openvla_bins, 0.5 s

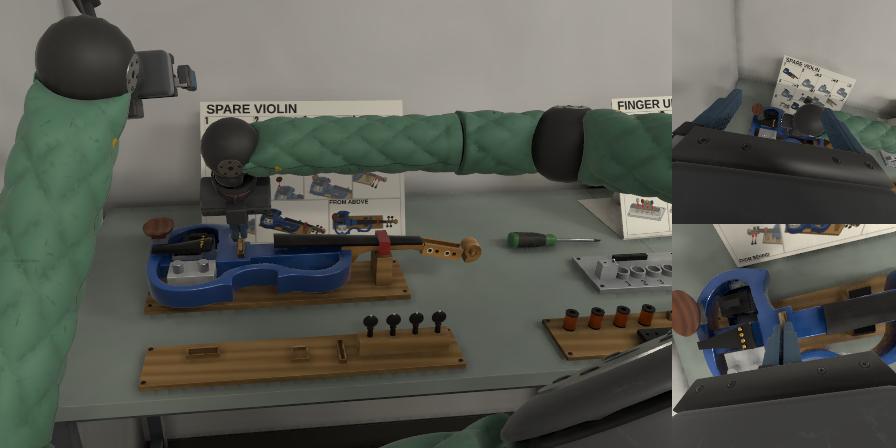R -167 11 1079, -6 59 80, 99 -4 11, 2. L -244 -174 779, -7 -13 99, 99 -9 6, 110. Base. Camera 1503, 1 -88 -47

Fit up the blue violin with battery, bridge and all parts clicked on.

128 137 132 128 128 128 0 128 128 128 128 128 128 255 128 128 128
